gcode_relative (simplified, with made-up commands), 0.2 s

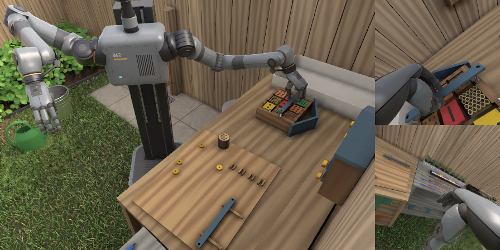R 451 -260 324, 0 1 -100, 94 34 1, 96, tips 17 -13 122, 29 106 123, 6 107 125, -18 107 121. L 178 738 124, 1 -2 -100, -70 -72 1, 14, tips 17 -31 123, 25 -62 125, 6 -62 124, -13 -42 57. Base. Camera 1196 232 946, -73 -1 -68, 3 100 -5

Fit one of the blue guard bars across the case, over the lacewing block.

T2 G91 G1 X-9.1 Y6.1 Z-9.5 A0.0 B0.0 C0.0 S0.1
